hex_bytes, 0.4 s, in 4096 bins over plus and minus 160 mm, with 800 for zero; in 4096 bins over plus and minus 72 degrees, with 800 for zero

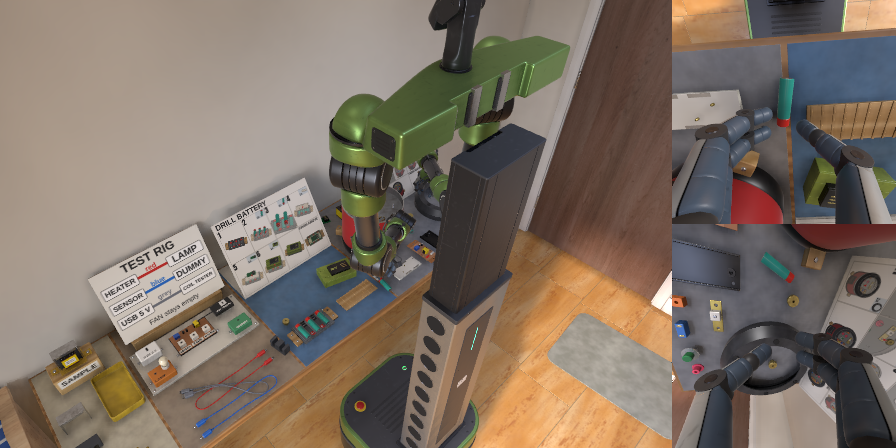R 342 1247 1554, -7 96 26, -83 -20 51, 25, tips 0 -22 145, 12 21 146, -12 20 146. L 149 1359 1211, 0 100 0, -84 0 -53, 26, tips 0 22 146, 12 -21 147, -12 -21 147. Base. Camera 1409, -1 67 74, 100 2 0

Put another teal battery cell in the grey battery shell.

800800800800800800CB68008008008008008008008008008047FD93E800800800CAC800800800800800800800800800800800800
